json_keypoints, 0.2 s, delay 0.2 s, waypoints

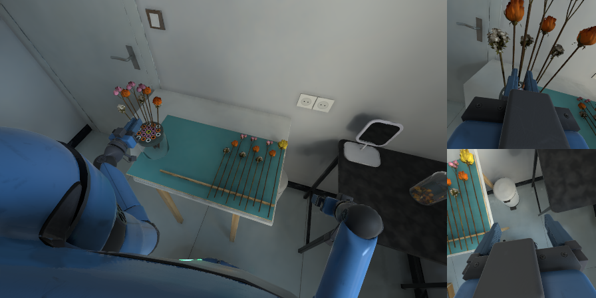R 459 -220 179, 53 0 -85, 0 -100 0, 94. L 507 595 217, 99 13 -2, 13 -99 9, 18. Base. Head 22 54. Camera 99 28 833, 54 22 -81, 37 -93 0
{"right": {"points": [395.5, -219.3, 280.5, 459.6, -162.8, 178.7, 459.1, -276.8, 179.0]}, "left": {"points": [387.8, 579.6, 219.0, 509.2, 576.3, 218.7, 504.4, 613.5, 215.4]}, "base": [0.0, 0.0, 0.000], "head": [0.383, 0.943]}

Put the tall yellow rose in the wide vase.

{"right": {"points": [395.6, -219.3, 280.6, 459.6, -162.8, 178.9, 459.1, -276.8, 179.2]}, "left": {"points": [388.8, 505.5, 233.4, 507.5, 500.1, 208.4, 502.7, 537.4, 205.7]}, "base": [0.0, -0.4, 0.000], "head": [0.387, 0.944]}
